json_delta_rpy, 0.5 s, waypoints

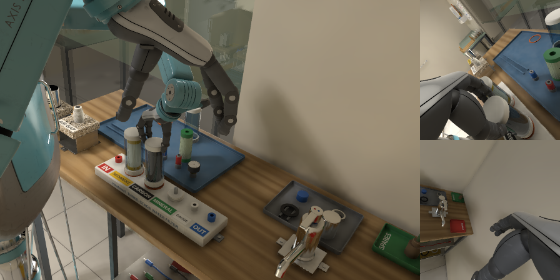R 418 -302 544, 0 0 -100, 100 -1 0, 96, tips 15 -12 123, 21 106 124, 4 106 125. L 364 199 174, 0 0 -100, 73 -68 0, 49, tips 15 -14 124, 24 -78 125, 6 -78 125. Base. Camera 425 -706 771, 8 84 -53, 99 -3 10

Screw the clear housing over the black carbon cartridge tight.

{"right": {"position": {"x": 0.0, "y": -0.1, "z": -0.2}, "rotation": {"roll": 0.3, "pitch": -0.4, "yaw": 0.6}}, "left": {"position": {"x": 0.6, "y": 0.4, "z": 1.0}, "rotation": {"roll": 0.0, "pitch": 0.0, "yaw": 26.2}, "grip": 0.56, "thumb": {"thumb_x": 0.5, "thumb_y": 3.0, "thumb_z": 0.1}, "index": {"index_x": 0.3, "index_y": -2.4, "index_z": 0.1}, "middle": {"middle_x": 0.1, "middle_y": -3.2, "middle_z": 0.4}}, "base": {"forward": 0.2, "left": -0.4, "turn_left": 0.0}}
